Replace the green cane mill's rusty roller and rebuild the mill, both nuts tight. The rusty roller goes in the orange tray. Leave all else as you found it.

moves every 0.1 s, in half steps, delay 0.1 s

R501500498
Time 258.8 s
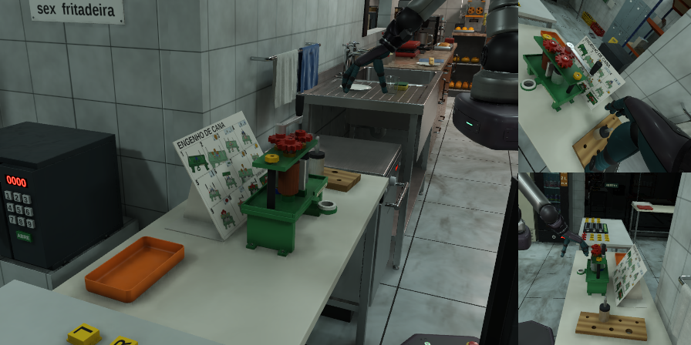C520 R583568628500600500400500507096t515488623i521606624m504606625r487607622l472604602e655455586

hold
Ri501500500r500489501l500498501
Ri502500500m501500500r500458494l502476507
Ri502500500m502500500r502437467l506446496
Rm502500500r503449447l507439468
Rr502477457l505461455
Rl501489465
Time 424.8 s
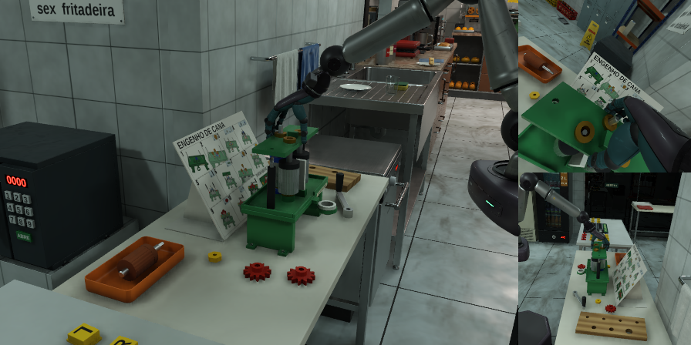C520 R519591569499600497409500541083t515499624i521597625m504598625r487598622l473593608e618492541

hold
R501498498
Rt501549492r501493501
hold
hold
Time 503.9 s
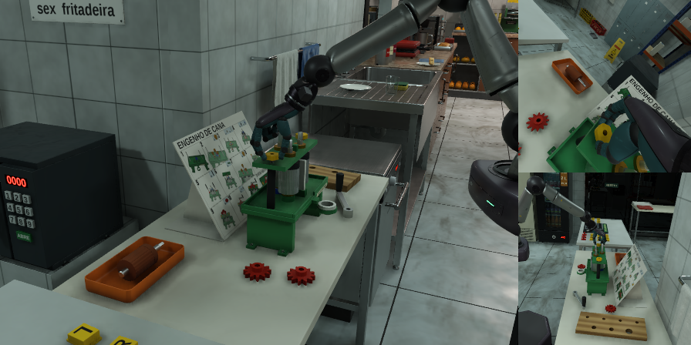C520 R508595544502600497404502528026t512524624i523564625m506567625r490543556l478542551e608494533

R504496500503560499500
R506498499
hold
hold
Rt505518495i499488497m499488496
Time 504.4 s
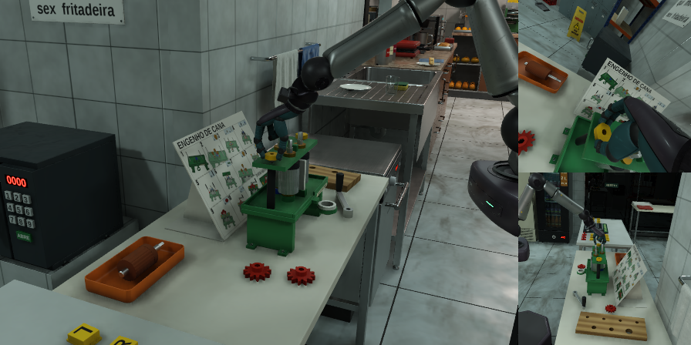C520 R508594544500600498418502558026t514525624i523566625m506568626r490543556l478542551e606493522

hold
Rt502509498i499494498m500494498
R504498498t499500500i499500500m501500500
R490498494t499498500i499502500m501502500
R463498488t499496500i500504500m500504500
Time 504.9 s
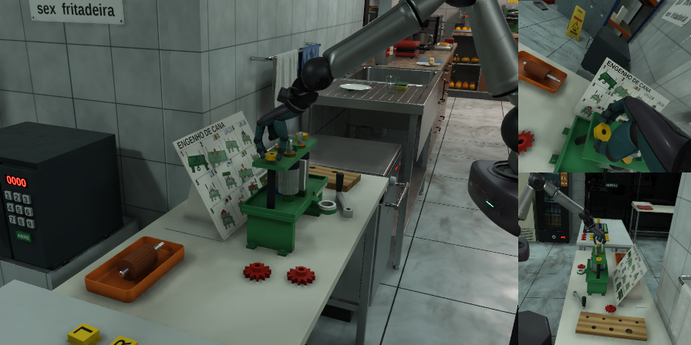C520 R508594544501600498419502558029t515524625i524567626m506569626r490543556l478542551e605493522

R441498495500500500500t500491500i500510500m500509500r500499502l500499501
R434500517t501492500i500509500m500507500r500498506l501497503
R448500540r500498506l501498505
R472498558t501498499r500498504
R500498562t499501499r500500504l500500502
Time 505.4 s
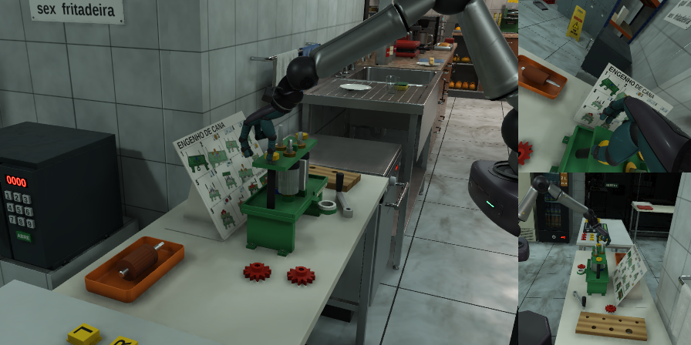C520 R498594546501600498419502558050t517512625i523577626m507577626r490540561l479539555e598498525

R530500557t496504499l500500502
R551500540t491505500r500501503
R566500516t489502501r500500502l500500502
R562502485t487493501
R544504454t487486501l501500502
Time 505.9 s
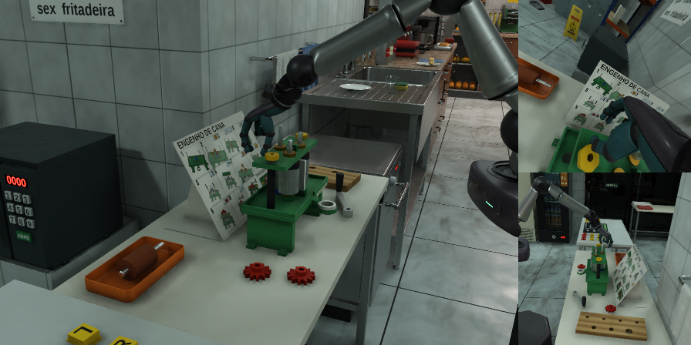C520 R503594554500600498419501559031t519531622i523577626m507577626r490540565l478539558e603495526

R511502438t491481502e502494478
R477502440t497484501
R456502462t504489501
R443502492t507496501
R453500522t510503501
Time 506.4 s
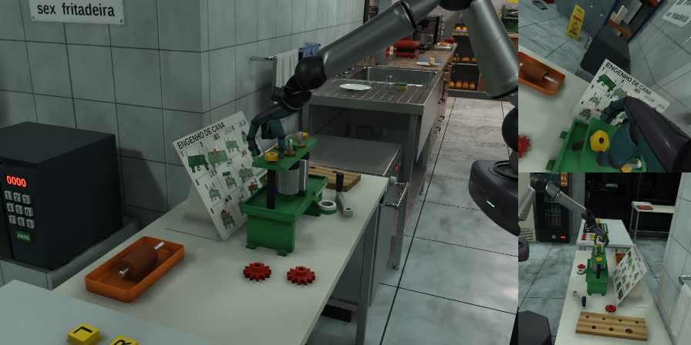C520 R503594545501600498419502558057t505505623i523577626m507577626r490540566l479539559e601496524

R470500547t509509501
R500500559t506514501
R528500556t500517500
R551500540t494515500
R566500516t487512500
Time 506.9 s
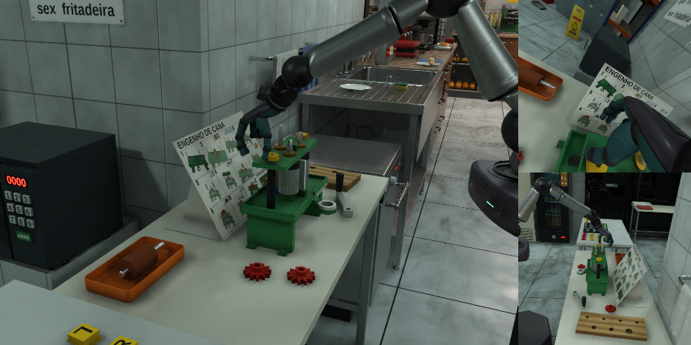C520 R498594550501600497419502558052t528510624i523577626m507577626r490540566l479539559e599498527

R561502490t484502500
R544504457t486491501
R512504441t489483502
R480504439t495480503
R456504457t502481503
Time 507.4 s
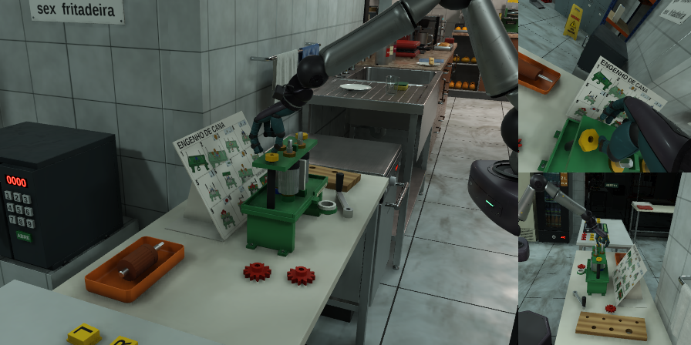C520 R506594549501600498419502559035t503527621i523577626m507577626r490540566l479539559e603494524

R444504483t508487502
R450506515t515497502
R466506542t518507503
R494508558t518514502
R525512557t512519501
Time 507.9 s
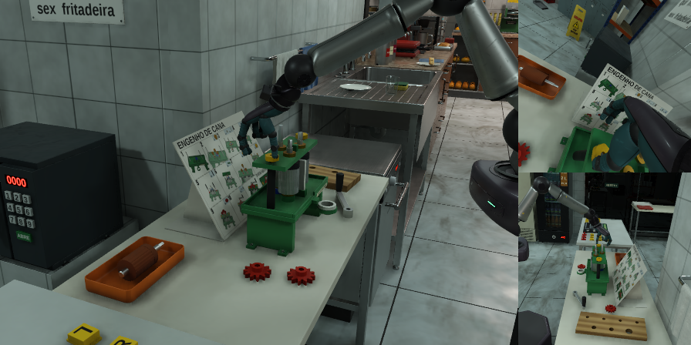C520 R498593547502600497419503558065t514498624i523577626m507577626r490540566l479539559e598499526

R546512539t503525500e527482513
R560510515t495527499e535474497
R556510491t489526499
R541510469t482524499
R513512461t479520499
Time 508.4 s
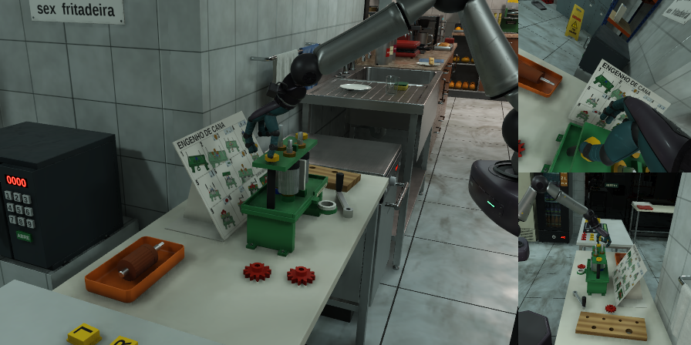C520 R504593550501600496419503559050t537512623i523577626m507577626r490540566l479539559e603495527

R483512463t479515499
R463512481t481510499
R451514506t484507498
R455514533t488506498
R473512556t490504499
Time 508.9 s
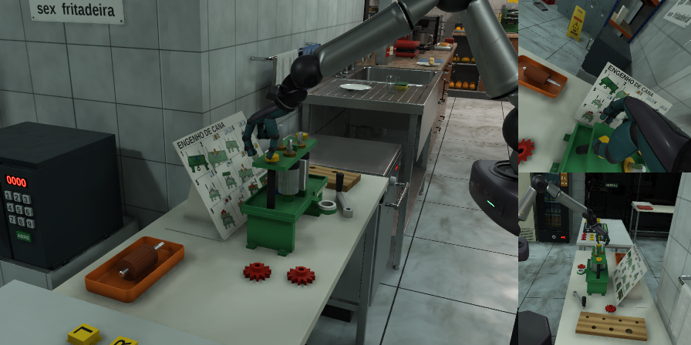C520 R500594544501600497419502558036t516526623i523577626m507577626r490540566l479539559e599498524

R503502562t492498500
R531498551t497495501
R550498530t505491502
R558500502t507491502
R551500476t507493502
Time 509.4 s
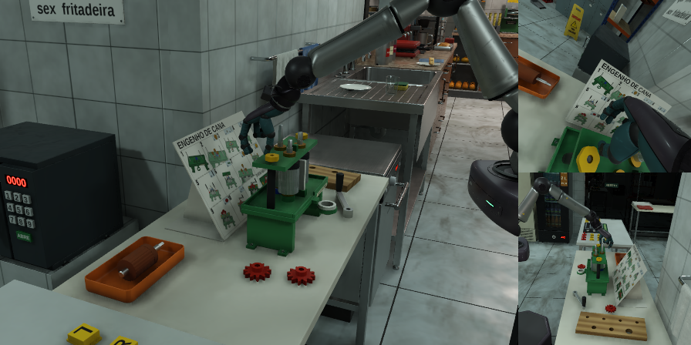C520 R502595554501600498419502558039t509523623i523577626m507577626r490540566l479539559e601496528

R531500451t506493501
R505500441t506492501
R475500443t507493501
R453500462t509498500e467522496
R442500494t509503500
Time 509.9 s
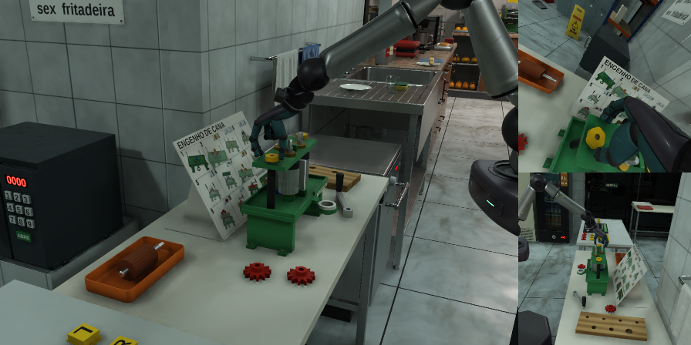C520 R506595547501600498419502558051t511511625i523577626m507577626r490540566l479539559e603495523

R450500522t506506500
R471500548t502506500
R500498555t499506500
R529498552
R551500535t494503500
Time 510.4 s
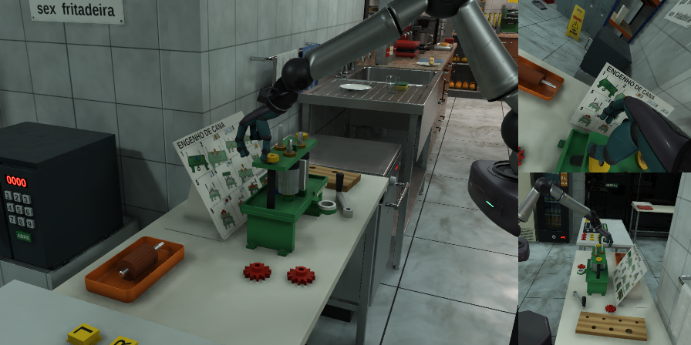C520 R498595550501600498419502558044t525518624i523577626m507577626r490540566l479539559e598499527

R564502508t491498500
R557504477t489492501
R539504451t490486501
R515504436t495483502
R497504434t501484501
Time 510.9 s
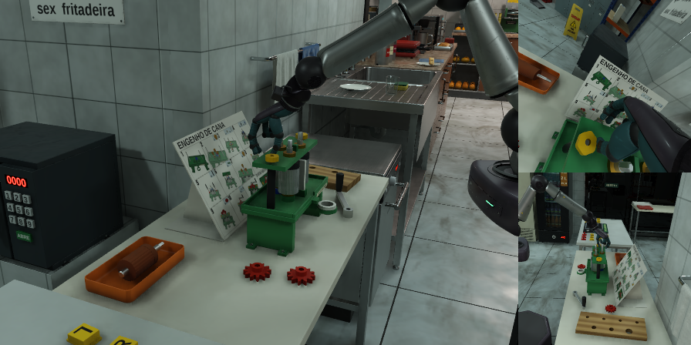C520 R507595551501600498419502559039t508523623i523577626m507577626r490540566l479539559e604494525

R498502448t506490501
R512502477t507496500
R523502501500484500500t504503500
R523502508500454500500t502506500
R515502507497426501500t501506500
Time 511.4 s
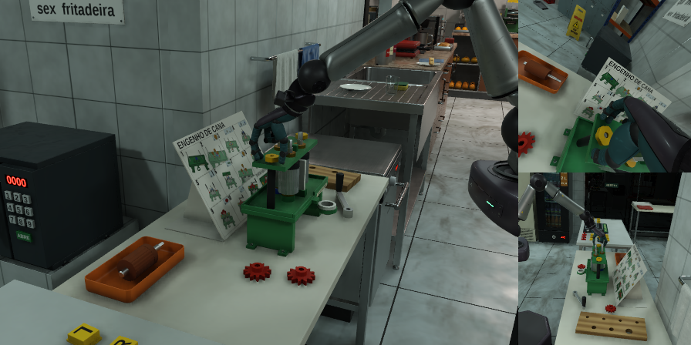C520 R508596544501600498417502555050t514512624i523577626m507577626r490540566l479539559e605493524

R505500503499408502500e541526662
R502500504498400503500
R500498500498392503500
R502498501496384502500
R502496501495396504500i501499500m500501500
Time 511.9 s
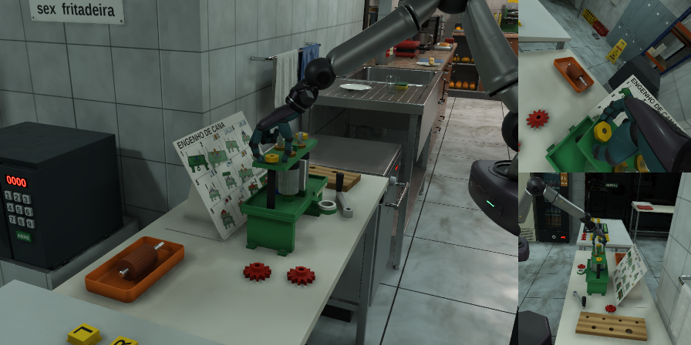C520 R509597544502600499400502505045t515516624i523577626m506576625r490540566l479539559e611499549

R502494504495428504500
hold
hold
hold
hold
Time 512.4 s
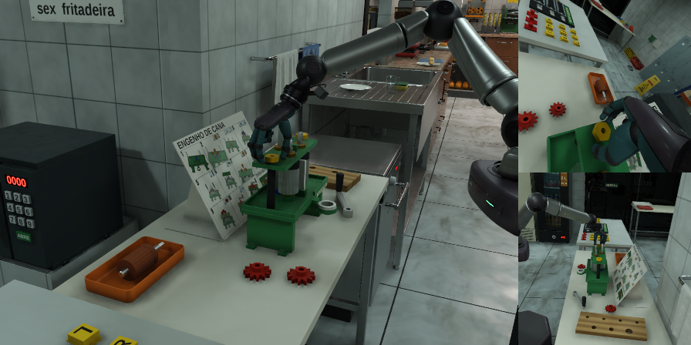C520 R508596545501600498408500460045t515517624i524576626m506577625r490540566l479539559e614514571

hold
R495496471
R487494446
R468494439
R449496453
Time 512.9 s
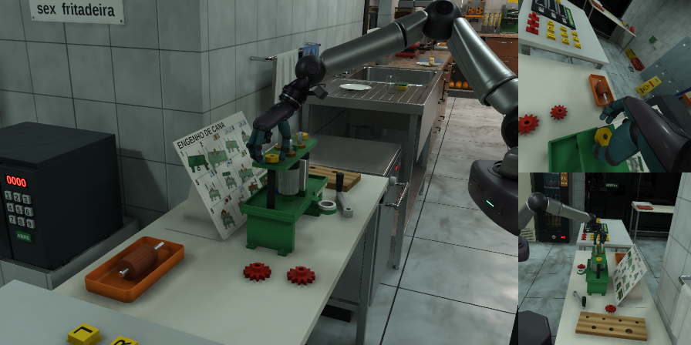C520 R507596539501600498408500460046t515516624i524576626m506577625r490540566l479539559e612513569

R438496486
R439498513t499505500
R457498541t497506500
R483500560t493506500
R515500562t491502500
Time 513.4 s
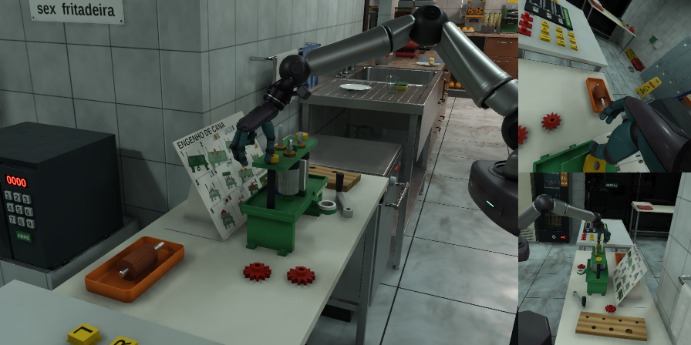C520 R497595540501600497408500460040t520522624i524576626m506577625r490540566l479539559e604518567

R541502550t491497500
R559502523t492491500
R564504496t495486501
R561504472t500483502
R553504465t505481503
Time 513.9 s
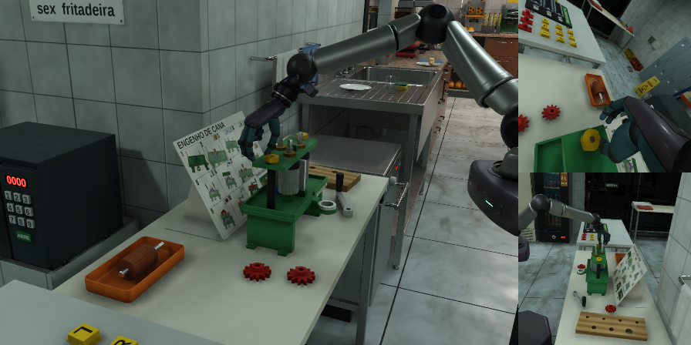C520 R504595545500600498408499460031t502530621i524576626m506577625r490540566l479539559e612515570

R541506481t509478503
R524506503t514485502
R506502520t508499500
Rt504506500
Rt501508500
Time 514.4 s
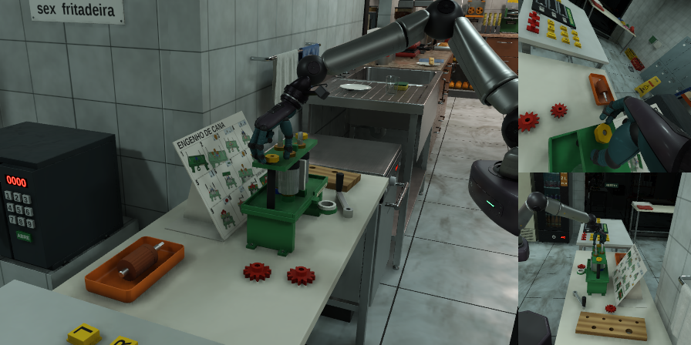C520 R509596544501600498408500460052t515509624i524576626m506577625r490540566l479539559e614514570

Rt500506500
hold
hold
R503498499500480500500t500505500i500494500m500495500e498530525
R503498499501464503500
R503498499499464502500t500504500i500494500m500495500
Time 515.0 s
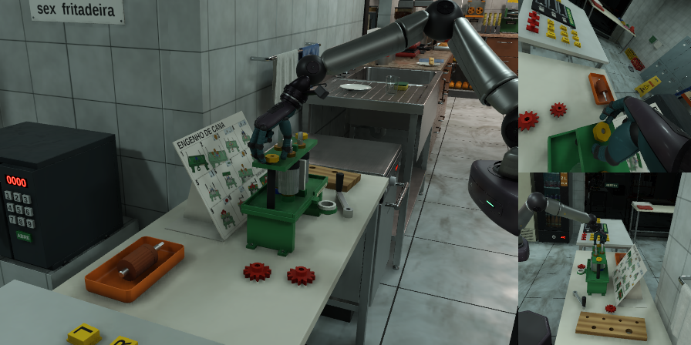C520 R509596544501600498410500456040t515519624i524573626m506575625r490540566l479539559e614517573

R503498502t500504500i500494500m500495500
Rt500504500i500494500m500495500
Rt500504500i500499500m500495500
Rt500504500m500501500
Rt500505499i499494499m500497499
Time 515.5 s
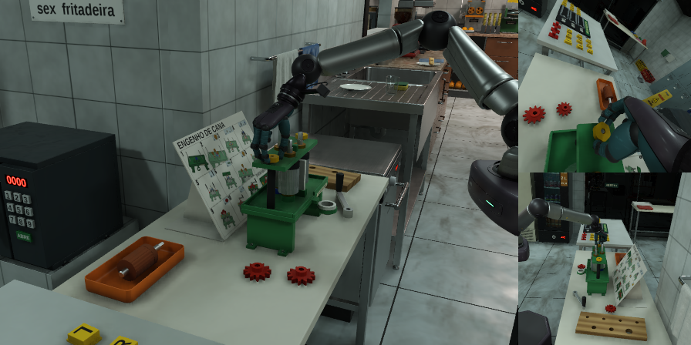C520 R509596545501600497417499445030t515524625i524569626m506570626r490540566l479539559e614521576

Rt501516496i498487497m500491497r500500498l500500498
R501498498500506500500t502526491i498482494m499485494r500500497
R503498499501534498500t502529490i497481494m499484494l501500497
R504500498502570497500t502530489i497481494m499484494r500500497
R504500498504598498500r500500497l501501497
R503500499504614498500t506529490
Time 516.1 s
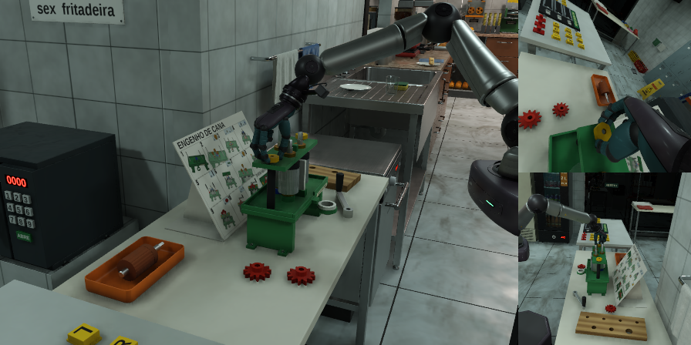C520 R509596544502600498408501462026t511526624i524565625m506568625r490540562l479539556e614516572

R502500504503614499500t510530489i498485495r500500497l500500498
R503498507502612501500t514530489m500483493l500500498
R505498508502608501500t517530489m500482493r500501497l500500498e461444309
R505496508503610499500
R506496509503598499500t520529490r500501498l500501499
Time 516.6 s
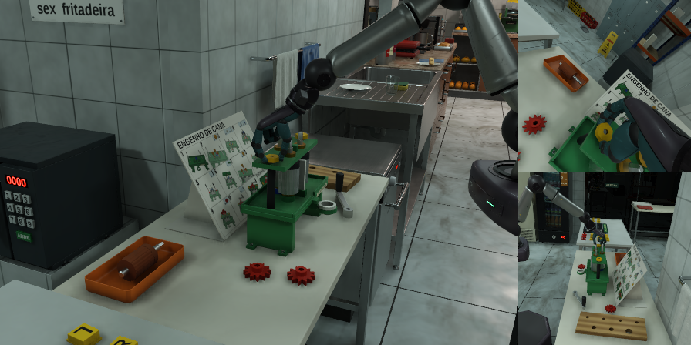C520 R508596543502600497407502538023t505528623i526562625m508570625r490541558l479540552e607494531

R506496509503570499500
Rt522529489m497479491r500501499l500501499
hold
Rt513528489m498478491r499501499l500501499
Rt495521492i497487496m499480493r499501499
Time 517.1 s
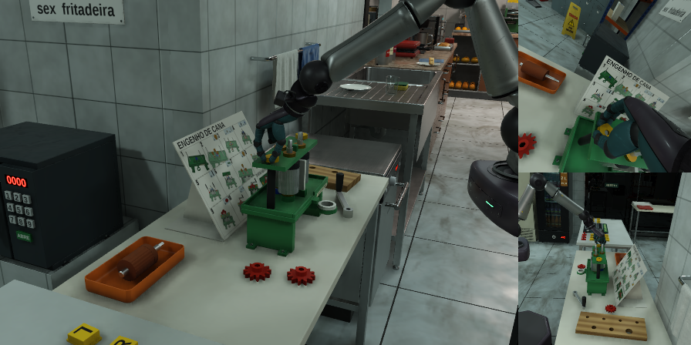C520 R507596543500600497422502562004t528545618i524558624m506569625r490542557l478541551e604493520

Rt491511496i497488496
R517496511t492502500i498491497m499484494r500501500
Rt492490504i499501499m500492497r500499504l501498502
R517492514t489474507i501513501m500503499r500498508l500499504
R517484514t488467508i501518501m500507500r500499505l501498508
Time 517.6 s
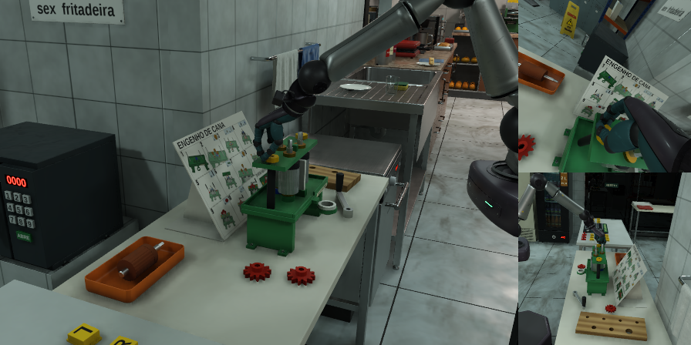C520 R507595543500600498422502563002t528548617i524561624m507570626r490541560l478540553e604493519

R516472513t487464508i501517501m499507500r500500503
R509462508t486470503i499509500m499506500r500500502
R500450493500502500500t494489500i499502500m500502500
R503450481500504500500t499502500i499499500r500500502l500500501
R513464458500508500500t502507500m500499500r500500502
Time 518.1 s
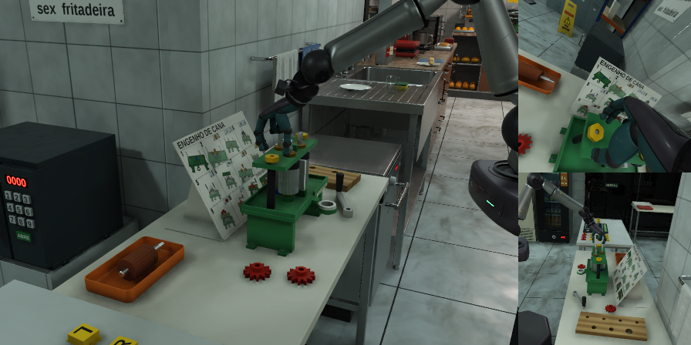C520 R509588544501600498424502565050t513512624i524577625m506577626r490541564l479539559e608491520

R520484428500512500500
R529510402502514501500r500499501
R534542389502516501500
R536570392502518501500
R533600407500520500500e461524442
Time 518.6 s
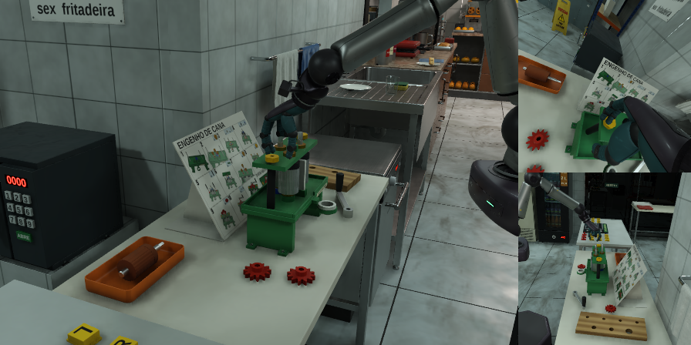C520 R514591527500600498430501571044t515517624i524576625m506576626r490540566l479539560e609490510

R532622428501520498500e445536441
R530636446501520498500e434548441
R529642455502518501500e429556433
R530644457502518501500
R530644457502518501500
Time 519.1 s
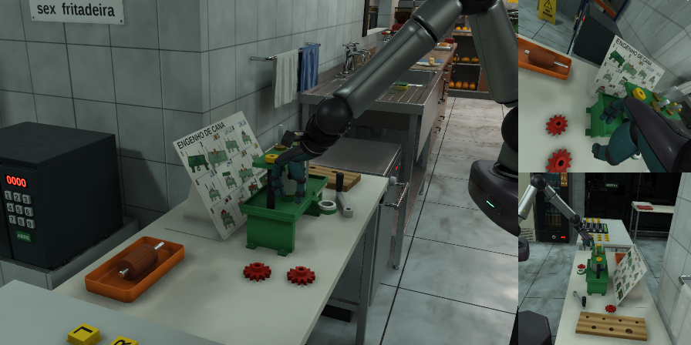C520 R518613516501600499438501579044t515517624i524576625m506576626r490540566l479539560e600496501

R531642456502518501500
R531636456500516500500
R530624457500512500500
R524604466500510500500
R519576474
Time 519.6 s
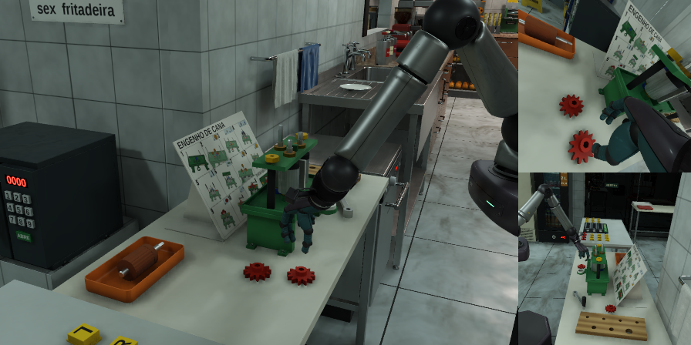C520 R524640507501600500447500585044t515517624i524576625m506576626r490540566l479539560e588511485

R513550484e482538472
R509526494499502502500e489522488
hold
hold
hold
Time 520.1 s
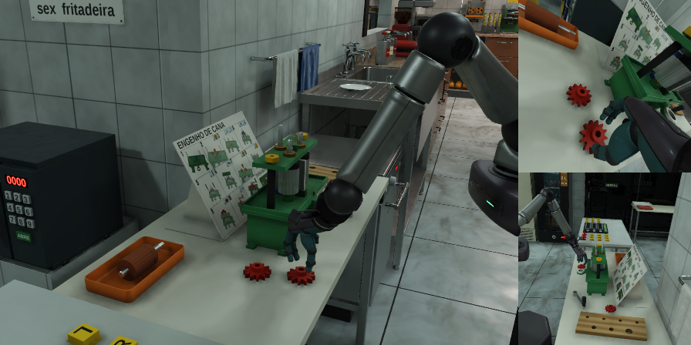C520 R525648504500600500449500586044t515517624i524576625m506576626r490540566l479539560e584519479

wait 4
R501498503
hold
hold
R502508501t500505500i500495500m500495500
R503518502
R504528500503500499500i500495500m500495500
R504530500t500504500i500495500m500495500
R503522502t500504500i500495500m500495500
